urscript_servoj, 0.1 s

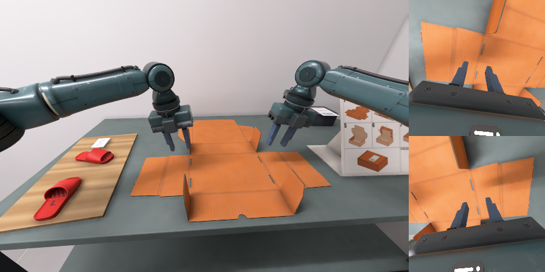R joints 105 42 -91 79 105 -93 33, 541 -224 99, 6 17 -98, 10 -98 -16, 40. L joints 106 28 -91 86 103 -87 63, 515 85 97, 10 -15 -98, 7 -98 16, 40. Torso joints 244. Base. Head 1 30. Camera 120 2 357, 87 2 -50, 2 -100 0
servoj([1.8312, 0.7397, -1.5807, 1.3844, 1.8262, -1.6193, 0.5769]) # right
rq_move(163) # right
servoj([1.8537, 0.4964, -1.5903, 1.5014, 1.8039, -1.5180, 1.0944]) # left
rq_move(162) # left
set_torso([0.244])
set_base([0.000, 0.000, 0.0000])
set_head([0.0196, 0.5194])

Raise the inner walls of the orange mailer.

servoj([1.8427, 0.9069, -1.5822, 1.5636, 1.8249, -1.6852, 0.5938]) # right
servoj([1.8696, 0.6449, -1.5910, 1.7288, 1.8393, -1.5659, 1.1759]) # left
